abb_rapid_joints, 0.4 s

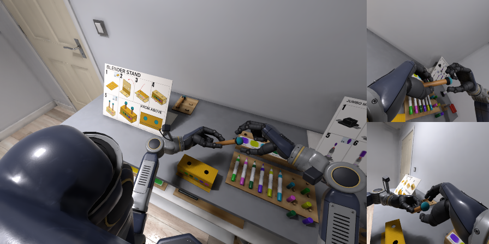R joints 12 27 -26 98 77 -70 -20, 451 63 248, -14 75 -65, 56 60 57, 43, tips 15 18 125, 23 76 125, 6 76 125, -10 40 66, -22 39 60. L joints 19 -8 7 106 87 -68 9, 440 129 196, 17 -98 0, -98 -17 0, 9, tips 15 -33 125, 24 -57 126, 6 -58 126, -10 -43 56, -22 -42 51. Torso joints 632. Base. Head 36 47. Camera 98 47 653, 56 40 -73, 58 -81 0
T_ROB_R: MoveAbsJ [12.4,27.1,-25.8,97.6,77.4,-70.1,-20.4], vmax, fine, tool0;
T_ROB_R: g_MoveTo 43.1;
T_ROB_R: Set_thumb [15.2,17.7,124.5];
T_ROB_R: Set_index [23.4,75.7,125.4];
T_ROB_R: Set_middle [6.5,75.8,125.3];
T_ROB_R: Set_ring [-9.9,40.3,65.9];
T_ROB_R: Set_little [-21.6,39.0,59.6];
T_ROB_L: MoveAbsJ [18.5,-7.7,6.7,106.4,87.4,-68.3,9.5], vmax, fine, tool0;
T_ROB_L: g_MoveTo 9.2;
T_ROB_L: Set_thumb [15.0,-33.3,124.5];
T_ROB_L: Set_index [23.7,-57.1,125.5];
T_ROB_L: Set_middle [5.8,-58.0,125.6];
T_ROB_L: Set_ring [-9.9,-42.9,56.1];
T_ROB_L: Set_little [-22.0,-41.9,50.9];
Set_torso [631.6];
Set_base [0.0,0.0,0.0];
Set_head [35.7,46.7];

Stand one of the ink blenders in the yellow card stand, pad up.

T_ROB_R: MoveAbsJ [12.2,26.9,-25.9,97.6,77.1,-69.8,-20.5], vmax, fine, tool0;
T_ROB_R: g_MoveTo 33.4;
T_ROB_R: Set_thumb [15.2,23.7,124.5];
T_ROB_R: Set_index [23.4,70.7,125.4];
T_ROB_R: Set_middle [6.5,70.8,125.3];
T_ROB_R: Set_ring [-9.9,40.3,65.8];
T_ROB_R: Set_little [-21.5,39.1,59.6];
T_ROB_L: g_MoveTo 0.0;
T_ROB_L: Set_thumb [16.1,-45.4,120.7];
T_ROB_L: Set_index [23.2,-51.7,123.8];
T_ROB_L: Set_middle [5.6,-51.3,122.6];
T_ROB_L: Set_ring [-10.1,-42.7,56.0];
T_ROB_L: Set_little [-21.6,-41.9,50.8];
Set_base [0.0,-0.1,0.0];
